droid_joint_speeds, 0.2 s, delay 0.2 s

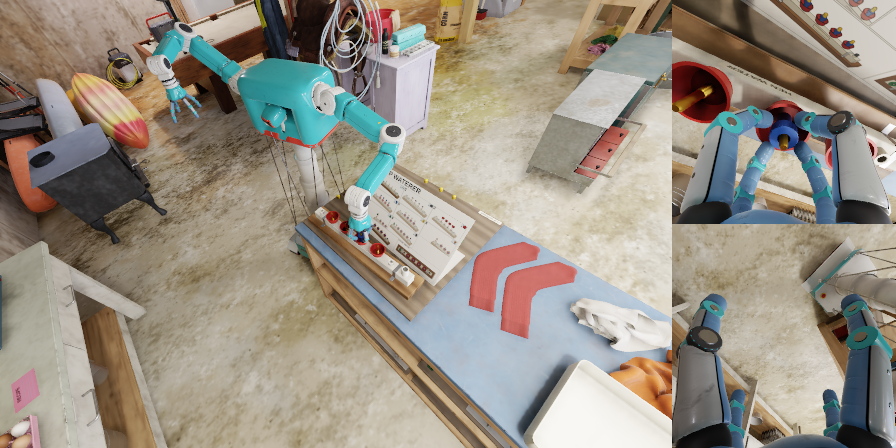R joints -5 127 23 118 131 -84 -54, 310 -374 1236, 1 1 -100, 1 100 1, 126, tips 0 -73 123, 72 0 123, 0 72 123, -72 0 123. L joints 16 77 -19 84 -101 85 149, 389 595 950, 1 0 -100, -83 55 -1, 33, tips 0 23 123, 23 0 123, 0 -23 123, -24 0 123. Torso joints 540. Base. Camera 923 964 1849, -46 -42 -78, -53 83 -14

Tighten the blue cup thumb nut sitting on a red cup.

[0.00, 0.00, 0.00, 0.00, 0.00, 0.00, 0.00, 0.00, 0.000, 0.000, 0.000, 0.000, 0.000, 0.000, 0.000, 0.000, 0.000, 0.000, 0.000, 0.000, 0.01, 0.01, -0.03, -0.01, 0.02, -0.01, -0.35, 0.84, 0.000, -0.010, 0.003, -0.017, 0.000, 0.001, 0.000, 0.017, 0.001, 0.015, 0.000, 0.000, 0.000, 0.000, 0.000, 0.00]
